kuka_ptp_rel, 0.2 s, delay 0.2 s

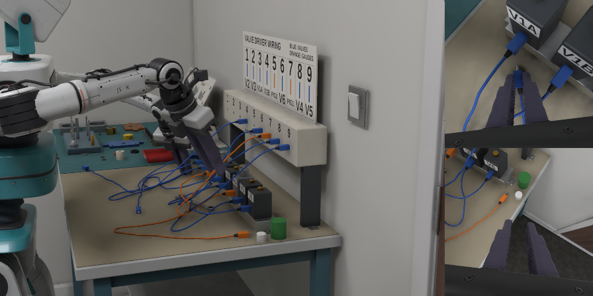R joints 132 77 -121 103 103 -68 -5, 512 -372 220, 44 25 -86, 49 -87 0, 23. L joints 77 48 -92 101 53 -89 108, 532 324 18, 29 37 -88, 79 -62 0, 13. Torso joints 375. Base. Camera 264 -1794 626, 18 95 -24, 98 -19 -2

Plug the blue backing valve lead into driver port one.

R: PTP_REL {A1 -0.01, A2 0.09, A3 -0.02, A4 0.10, A5 -0.07, A6 0.04, A7 0.02}
L: PTP_REL {A1 3.39, A2 1.46, A3 -0.23, A4 2.70, A5 2.40, A6 -1.45, A7 -1.44}
L: GRIP(0.0)
